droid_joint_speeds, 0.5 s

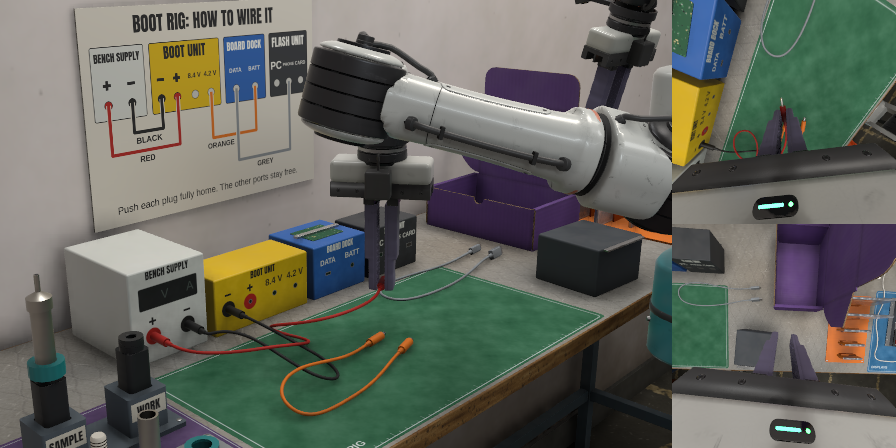R joints 145 45 -120 115 -64 80 -120, 425 -200 219, 25 0 -97, 0 -100 0, 23. L joints 116 53 -114 109 104 -82 0, 434 253 73, 0 -1 -100, -78 -62 1, 9. Torso joints 283. Base. Camera -362 991 485, 74 -61 -29, -64 -77 -1

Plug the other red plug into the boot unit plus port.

[0.00, 0.00, 0.00, 0.00, 0.00, 0.00, 0.00, 0.82, -0.05, 0.03, -0.12, -0.74, 0.04, -0.04, 0.79, 1.00, -0.001, 0.000, 0.000, 0.000]
